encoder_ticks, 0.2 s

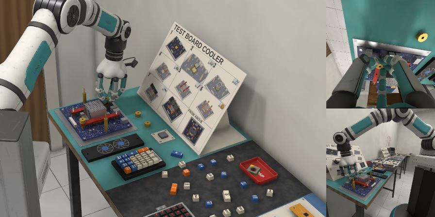R joints 21 55 70 4 66 168, 646 -204 50, -16 13 -98, -97 18 18, 14, tips 0 -12 145, 10 -3 144, 10 9 145, -5 18 148, -11 -11 145. Torso joints 708. Base. Camera -953 -410 1085, 83 1 -56, 3 -100 4
2282,2672,2844,2091,2802,3964,14,0,-12,145,10,-3,144,10,9,145,-5,18,148,-11,-11,145,708,0,0,2048

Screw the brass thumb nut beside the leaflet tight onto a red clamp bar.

2280,2670,2848,2094,2803,3966,1,0,-12,144,10,-3,143,9,9,145,-6,18,148,-10,-11,145,708,0,0,2048
